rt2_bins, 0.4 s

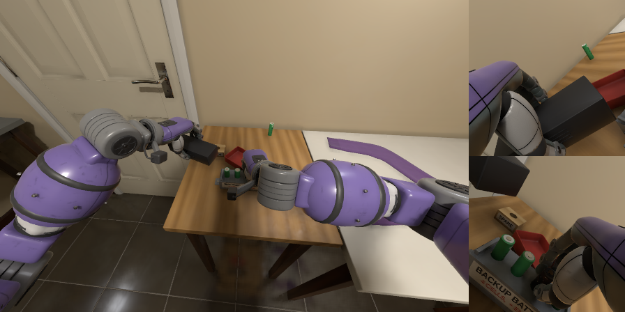R 506 -58 62, 31 3 -95, 95 7 31, 11, tips 15 31 124, 24 57 125, 6 57 125, -10 41 64. L 552 111 138, 29 -16 -94, -83 46 -33, 51, tips 15 -12 124, 21 -78 125, 4 -78 125, -12 -80 121. Camera 186 -3 451, 72 -2 -70, -3 -100 0

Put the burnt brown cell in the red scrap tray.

0 128 128 138 128 128 128 255 128 127 128 128 127 128 128 127 128 128 128 125 128 128 128 128 128 128 158 128 128 128 128 128 128 128 128 128 128 128 128
